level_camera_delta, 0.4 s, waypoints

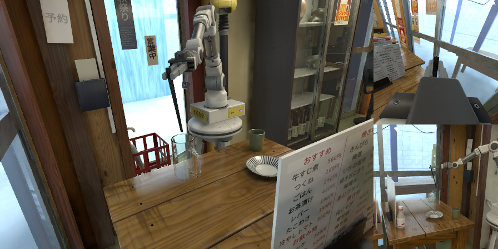R -53 77 596, -29 14 -95, -96 0 30, 12. Camera 443, -3 35 94, 100 7 0

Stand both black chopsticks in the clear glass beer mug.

R503589511500500500488
